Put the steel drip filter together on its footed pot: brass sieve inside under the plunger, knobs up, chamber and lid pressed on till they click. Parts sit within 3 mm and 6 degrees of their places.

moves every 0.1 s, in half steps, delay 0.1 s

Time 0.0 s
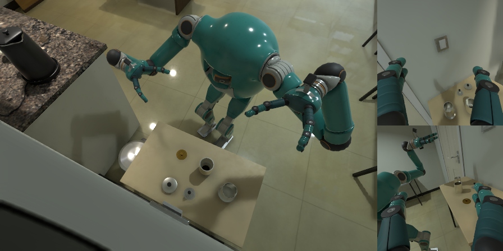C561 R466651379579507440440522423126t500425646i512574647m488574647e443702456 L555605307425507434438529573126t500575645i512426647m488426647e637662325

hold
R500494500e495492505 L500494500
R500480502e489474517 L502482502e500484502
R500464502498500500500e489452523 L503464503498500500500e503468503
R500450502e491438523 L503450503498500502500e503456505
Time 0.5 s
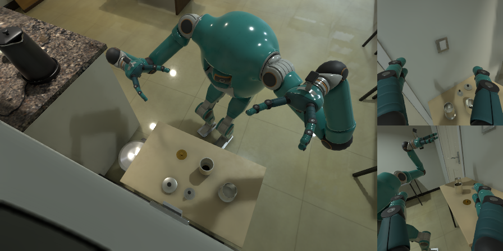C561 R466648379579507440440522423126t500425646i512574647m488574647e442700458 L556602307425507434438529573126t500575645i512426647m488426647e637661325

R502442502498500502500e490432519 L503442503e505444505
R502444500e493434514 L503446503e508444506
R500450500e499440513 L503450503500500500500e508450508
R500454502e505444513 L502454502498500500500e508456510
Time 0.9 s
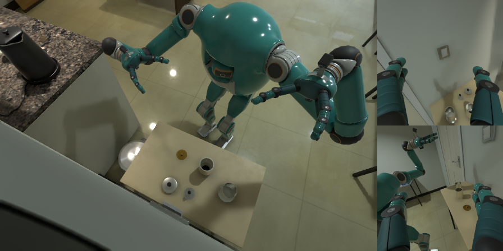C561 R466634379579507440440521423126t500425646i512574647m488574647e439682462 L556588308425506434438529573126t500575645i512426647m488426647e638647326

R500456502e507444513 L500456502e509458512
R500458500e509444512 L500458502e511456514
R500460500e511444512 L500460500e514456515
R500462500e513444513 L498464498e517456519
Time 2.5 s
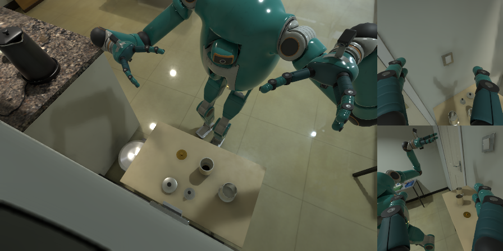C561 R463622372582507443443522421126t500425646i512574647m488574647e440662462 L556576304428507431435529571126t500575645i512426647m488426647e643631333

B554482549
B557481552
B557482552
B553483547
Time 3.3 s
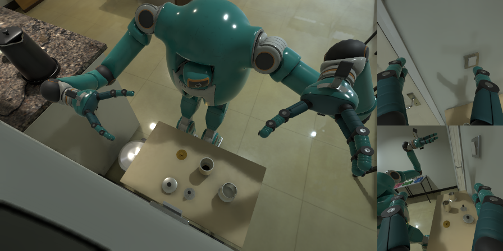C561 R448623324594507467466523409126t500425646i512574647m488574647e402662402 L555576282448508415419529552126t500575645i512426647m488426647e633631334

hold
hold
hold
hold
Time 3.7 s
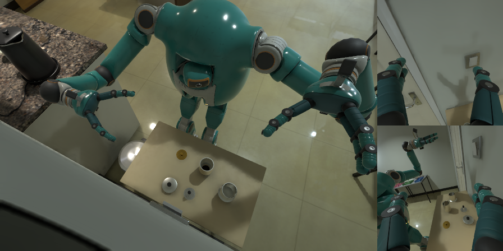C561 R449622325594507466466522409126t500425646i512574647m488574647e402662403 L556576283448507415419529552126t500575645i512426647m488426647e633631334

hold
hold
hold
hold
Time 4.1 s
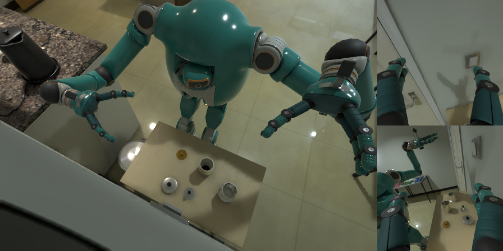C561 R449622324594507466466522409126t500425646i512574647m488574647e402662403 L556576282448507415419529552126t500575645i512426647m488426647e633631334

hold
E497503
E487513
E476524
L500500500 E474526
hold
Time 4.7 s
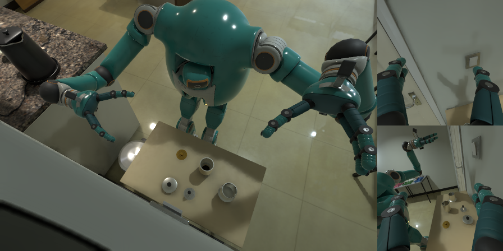C561 R449622324594507466466522409126t500425646i512574647m488574647e402662403 L556576282448507415419529552126t500575645i512426647m488426647e633631334

hold
hold
hold
hold
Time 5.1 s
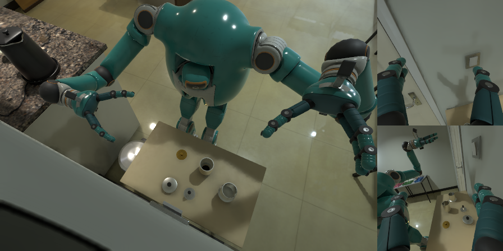C561 R449622324594507466466522409126t500425646i512574647m488574647e402662403 L556576282448507415419529552126t500575645i512426647m488426647e633631334

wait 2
R516518500500502506500t500508500i500492500m500492500
R536538497502506510500t500512500i500488500m500488500
R554556495504508516500t500511500i500489500m500489500
R564566494504510520500t500509499i500490499m500490499
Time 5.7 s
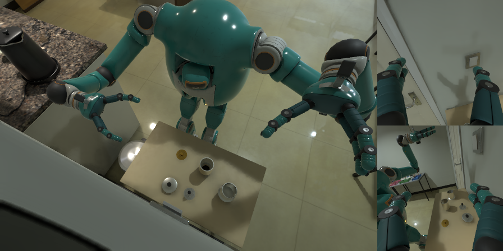C561 R455630324592514463461521410109t500436646i512562647m488562647e403665405 L556576282448507415419529552126t500575645i512426647m488426647e633631334

R570574494505512522500t500507500i500489500m500489500
R572576494505512522500t500506500i500490500m500490500
R574576494505512524500t500506500i500495500m500495500
R574576494505512524500t500507500i500496500m500496500
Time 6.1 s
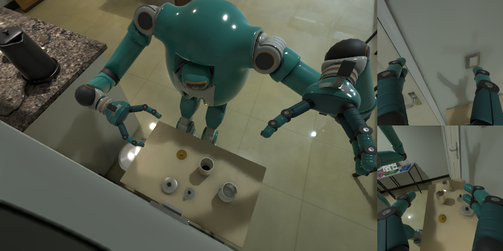C561 R471646323585530456450516415090t500444646i512552647m488552647e406669408 L556576282448507415419529552126t500575645i512426647m488426647e633631334

R572574494505512522500t500499500i500497500m500497500
R572576494505512522500t500510501i500488500m500488500e528522491
R572576494505512524500t500503500i500499500m500499500e534524485
R574578494505512524500t500511500i500493500m500493500e540524481
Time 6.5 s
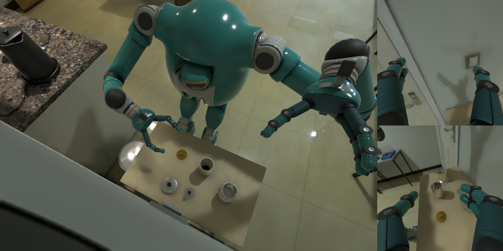C561 R486663321575545451441510420076t500451646i512544647m488544647e411674406 L556576282448507415419529552126t500575645i512426647m488426647e633631334

R572576494505510524500t500498499i500505500m500505500e545524477
R572576492505510522500e551526477
R570572490504510520500
R564568488502510518500
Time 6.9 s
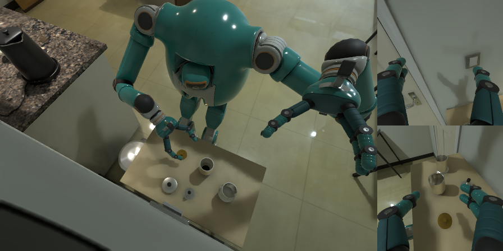C561 R502679320563557447434503425081t500450646i512548647m488548647e422679401 L556576282448507415419529552126t500575645i512426647m488426647e633631334

R548552487
R530534487
R516516490
R506506496
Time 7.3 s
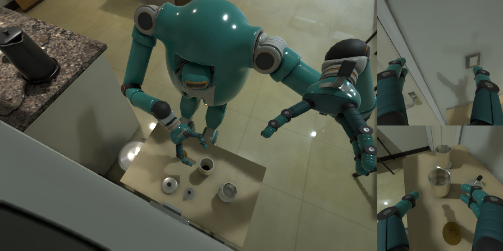C561 R510687317559560446433500426082t500449646i512549647m488549647e429682399 L556576282448507415419529552126t500575645i512426647m488426647e633631334

hold
hold
R514510486t500507500i500496500m500496500
R527520473
R533526469i500496500m500496500
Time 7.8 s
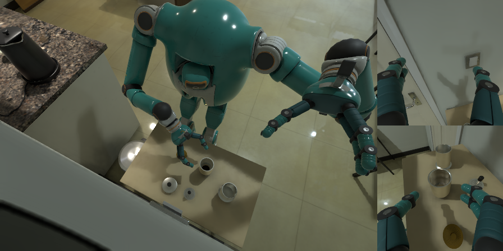C561 R512688315559560446433500426078t500453646i512547647m488547647e432682397 L556576282448507415419529552126t500575645i512426647m488426647e633631334

R531530469t500502500i500496500m500496500
R527528475
R520520482t500504500i500495500m500495500
R510510490t500501500i500499500m500499500
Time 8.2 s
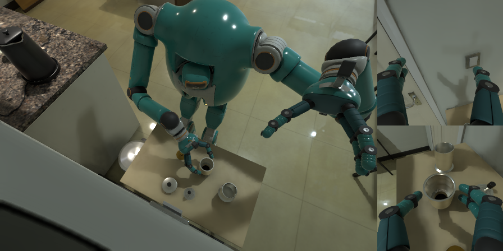C561 R518694310559560446433500426070t500456646i512543647m488543647e438683394 L556576282448507415419529552126t500575645i512426647m488426647e633631334

hold
hold
Rt500504500i500496500m500496500
R500500500t500505500i500495500m500495500
Rt500505500
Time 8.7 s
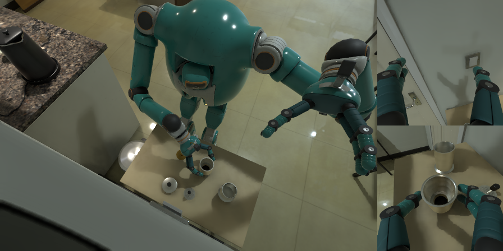C561 R519695309559560446433500426062t500460646i512540647m488540647e438683394 L556576282448507415419529552126t500575645i512426647m488426647e633631334

Rt500505500i500495500m500495500
Rt500505500i500495500m500495500
Rt500501500i500495500m500495500
Rt500499500i500495500m500500499
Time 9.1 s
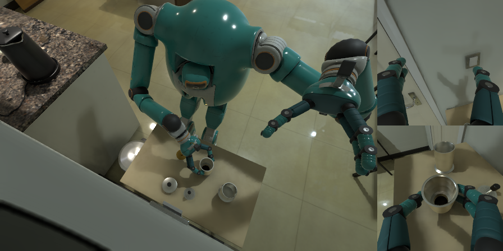C561 R519695309559560446433500426055t500463646i512534647m488535647e438683394 L556576282448507415419529552126t500575645i512426647m488426647e633631334

Rt500503499i500499499m500498499
Rt500508499i500497499m500496499
Rt500512498i500495499m500493499
R500496500i500493499m500492499
R502478500t500511498i500492499m500491499
R506454496
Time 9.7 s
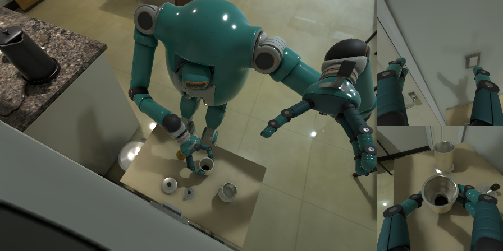C561 R519694309559560446433500426053t500465645i512534646m488535646e438682393 L556576282448507415419529552126t500575645i512426647m488426647e633631334

R514434486
R521426475
R531426465
R539434455e532454433
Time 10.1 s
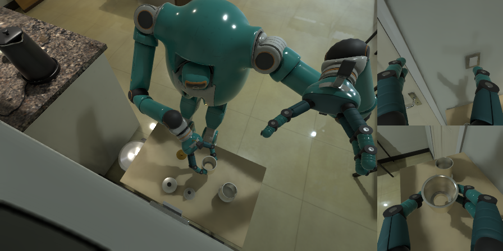C561 R521682306559560446433500426052t500465645i512534647m488535646e440678386 L556576282448507415419529552126t500575645i512426647m488426647e633631334

R547450445
R553468441
R555486439
R553498441
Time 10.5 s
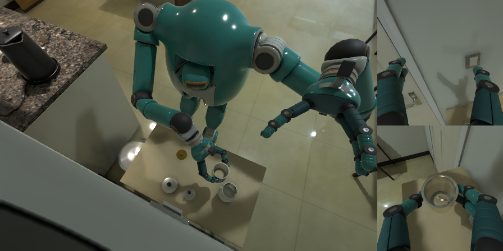C561 R533671293559560446433500426052t500465645i512534647m488535646e452667371 L556576282448507415419529552126t500575645i512426647m488426647e633631334

R539510455
R523516471
R510512488
R502504496
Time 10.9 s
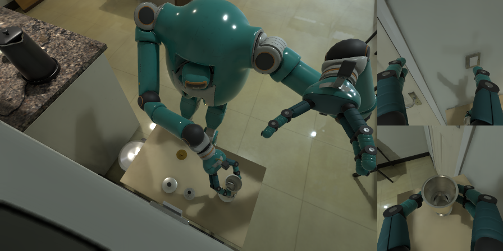C561 R540674284559560446433500426052t500465645i512534647m488535646e459663368 L556576282448507415419529552126t500575645i512426647m488426647e633631334

hold
R500502500
hold
hold
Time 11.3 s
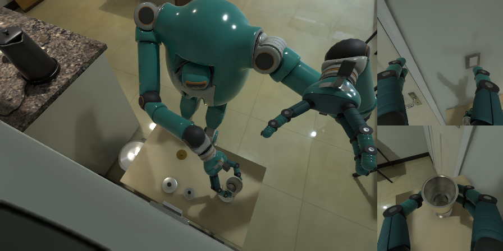C561 R540674284559560446433500426052t500465645i512534647m488535646e459663368 L556576282448507415419529552126t500575645i512426647m488426647e633631334

hold
R500504498502500500500t500518496i500487498m500485498
R500510496502500502500t500528491i500479495m500477495
R500512494t500531490i500477494m500475494
R500510496502500502500t500532489i500476494m500475493
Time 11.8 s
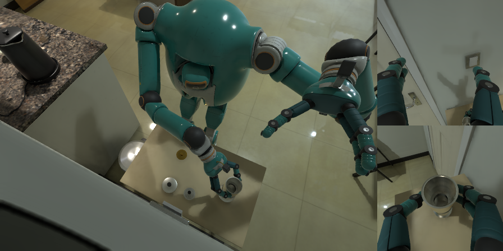C561 R540676283558561447433500426051t500466645i512533646m488534646e459663368 L556576282448507415419529552126t500575645i512426647m488426647e633631334

R500514498m500474493
R500518500
R500522500
R500524500
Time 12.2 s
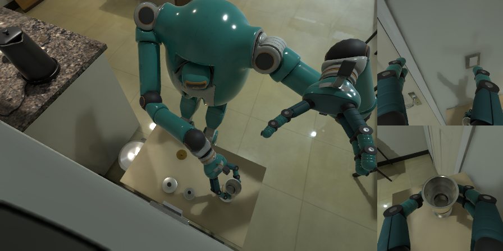C561 R540679283558562447433500426050t500466645i512533646m488534646e460664368 L556576282448507415419529552126t500575645i512426647m488426647e633631334

R500524500
R498526500
R498534500
R498542500
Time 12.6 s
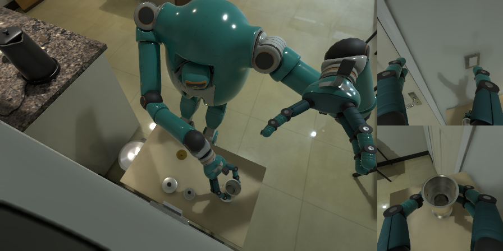C561 R540681283559560446433499426050t500466645i512533646m488535646e460665370 L556576283448507415419529552126t500575645i512426647m488426647e633631334

R498540500e496506504
hold
R496526498
R496512500
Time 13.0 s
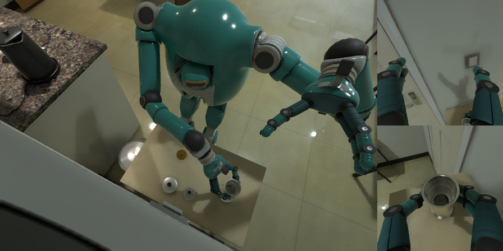C561 R540681283559560446433499426050t500467645i512533646m488535646e459665369 L555577283448508415419529552126t500575645i512426647m488426647e633631334

R498502500
R498494500
R498494500
R500494500500500500500
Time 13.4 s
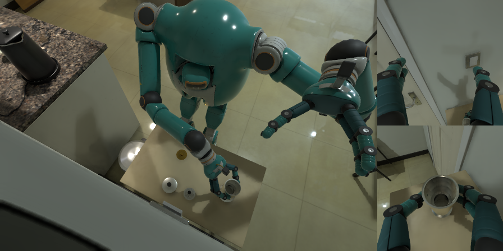C561 R540681283558562447433500426050t500467645i512533647m488535646e459665369 L556576282448507415419529552126t500575645i512426647m488426647e633631334

hold
R500496500
R500498500
hold
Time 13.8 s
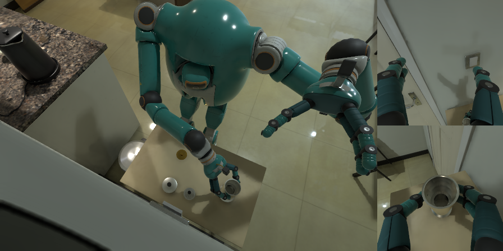C561 R540680283558562447433500426050t500467645i512533647m488535646e459664368 L556576282448507415419529552126t500575645i512426647m488426647e633631334

hold
R500504500t500516497i500487498m500487498
R500510500t500501500i500499500m500499500
Rt500499500i500501500m500501500
Rt500498500i500503500m500503500
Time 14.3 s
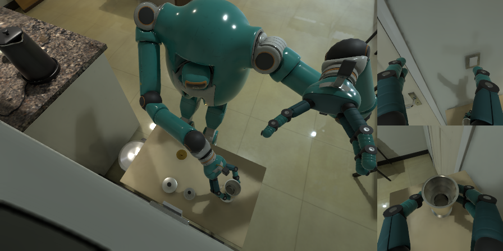C561 R540681283558562447433500426054t500464645i512535647m488536646e460664369 L556576282448507415419529552126t500575645i512426647m488426647e633631334

Rt500497500i500504500m500504500
Rt500492500i500508500m500508500
R500500500t500487500i500511500m500510500
R498496502t500490500
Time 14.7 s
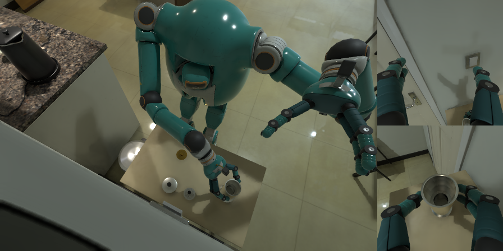C561 R540681283558562447433500426065t500459645i512540647m488542646e459664369 L556576282448507415419529552126t500575645i512426647m488426647e633631334

R490484510m500504500
R478472521
R471458529
R465452531
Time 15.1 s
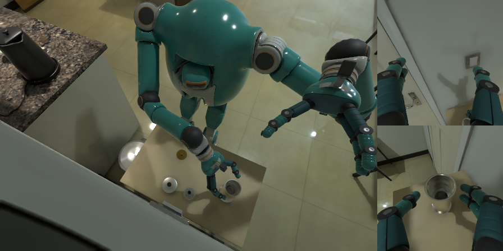C561 R537677286558562447432500426078t500451645i512547647m488547646e457665369 L556576282448507415419529552126t500575645i512426647m488426647e633631334

R471458527
R478470521
R488486510
hold
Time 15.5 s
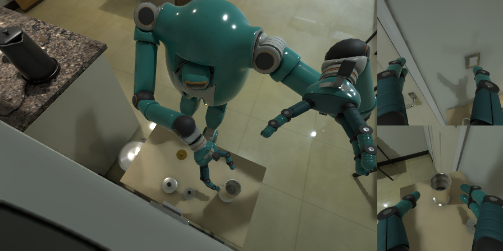C561 R531668291558562447432500426079t500451645i512547647m488547646e451665370 L556576282448507415419529552126t500575645i512426647m488426647e633631334

R500500500
hold
R498498502 L498502498502500500500
R480498510 L486514484508498502500
R458496521 L471530469514496502500
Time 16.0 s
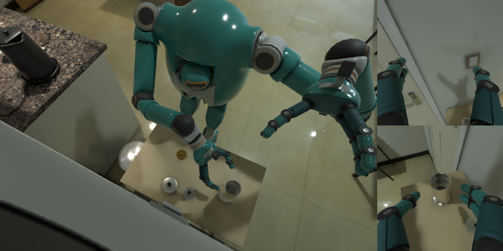C561 R530668292558562447433500426079t500451645i512547647m488547646e450666371 L555577281449509415419527552126t500575645i512426647m488426647e633630334

R437492532502498502500e444508519 L457550459522494503500
R421488540 L447564457530492505500
R413488544502498502500 L441576467534492505500
R413488546502498502500 L442580481534492503500
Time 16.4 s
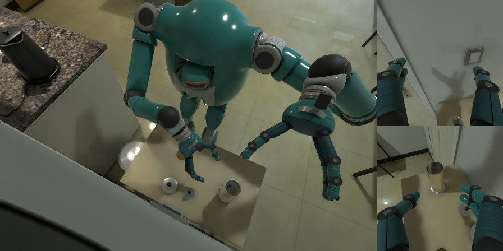C561 R514666300558563448433500426079t500451645i512547647m488547646e437668377 L544591273453525415415514551126t500575645i512426647m488426647e631622331

R413488546504498502500 L446582493534492503500e477470473
R413488546504498502500 L448584505534492505500e467490465
R411488544502496502500 L448586517534494505500e459508461
R409490546502496502500 L449588525534494503500
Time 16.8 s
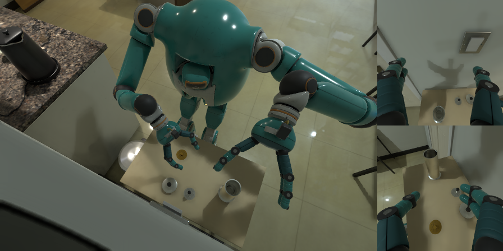C561 R495664310557565450434500425079t500451645i512547647m488547646e423669386 L533610273457544421412498547126t500575645i512426647m488426647e625619323

R411486546502498502500 L451582531532492503500
R413488546502498502500 L453582537532492503500
R413488544502498502500 L455580541532492505500
R411488544502498502500 L455580545532492505500
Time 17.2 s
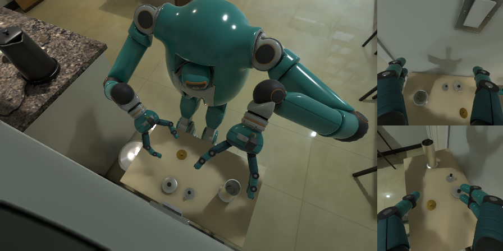C561 R478661319557566451435500424079t500451645i512547647m488547646e413669394 L524625280459558429410487541126t500575645i512426647m488426647e617623317

R413488546504498502500 L455576547530494503500
R413486546504498502500 L453574549530494503500
R417488542502498502500 L453574551530492503500
R423490540502498502500 L453574553530492503500
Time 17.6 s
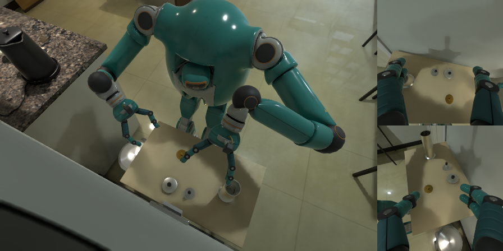C561 R457658330557568453436500423079t500451645i512547647m488547646e401665410 L513644291461572443408474530126t500575645i512426647m488426647e602635310

R439492531502498502500 L453572555530494503500e440556495
R458494521 L451570555530492503500
R478498511 L449568553530492505500
L447568553532492505500e454530499
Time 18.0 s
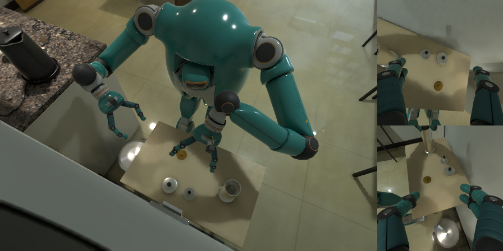C561 R447657335556569454437500423079t500451645i512547647m488547646e397663417 L502660303462582458408466518126t500575645i512426647m488426647e589646310

L445566551532492505500e456526501
L441564551532492503500
L437564550534492505500
L433560544534492505500
